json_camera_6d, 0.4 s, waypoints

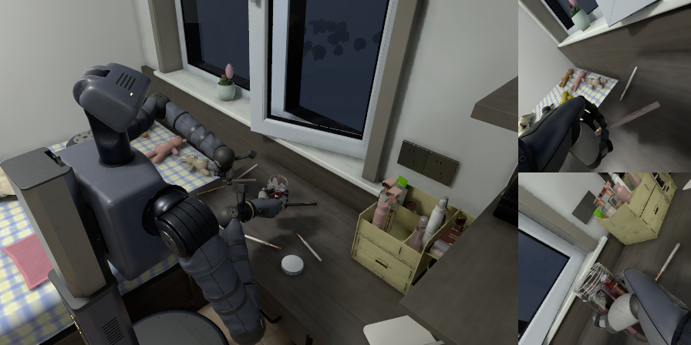R 56 59 1192, 24 -50 83, 95 31 -8, 35, tips 15 22 125, 20 81 127, 4 63 125, -13 77 121, -28 83 109. L -121 39 1378, 5 79 61, 27 57 -77, 0, tips 18 -37 106, 19 -53 108, 7 -45 65, -10 -42 57, -22 -41 52. Base. Camera 880, 0 -82 -57
{"right": {"position": [0.056, 0.059, 1.192], "rotation": [0.219, -0.810, -0.544, 0.946, 0.313, -0.085], "gripper": 0.035, "thumb": [0.015, 0.022, 0.125], "index": [0.020, 0.081, 0.127], "middle": [0.004, 0.063, 0.125], "ring": [-0.013, 0.077, 0.121], "little": [-0.028, 0.083, 0.109]}, "left": {"position": [-0.121, 0.039, 1.378], "rotation": [0.961, -0.206, 0.187, 0.273, 0.573, -0.773], "gripper": 0.000, "thumb": [0.018, -0.037, 0.106], "index": [0.019, -0.053, 0.108], "middle": [0.007, -0.045, 0.065], "ring": [-0.010, -0.042, 0.057], "little": [-0.022, -0.041, 0.052]}, "base": [0.000, 0.000, 0.000]}

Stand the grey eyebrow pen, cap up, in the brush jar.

{"right": {"position": [0.041, 0.025, 1.252], "rotation": [-0.096, -0.968, -0.233, 0.973, -0.042, -0.228], "gripper": 0.021, "thumb": [0.014, 0.053, 0.118], "index": [0.021, 0.071, 0.127], "middle": [0.004, 0.053, 0.121], "ring": [-0.013, 0.079, 0.122], "little": [-0.028, 0.075, 0.110]}, "left": {"position": [-0.123, -0.071, 1.340], "rotation": [0.961, 0.230, 0.151, -0.051, 0.686, -0.726], "gripper": 0.000, "thumb": [0.019, -0.044, 0.103], "index": [0.020, -0.046, 0.104], "middle": [0.007, -0.045, 0.063], "ring": [-0.011, -0.042, 0.056], "little": [-0.021, -0.042, 0.051]}, "base": [0.000, 0.000, 0.000]}
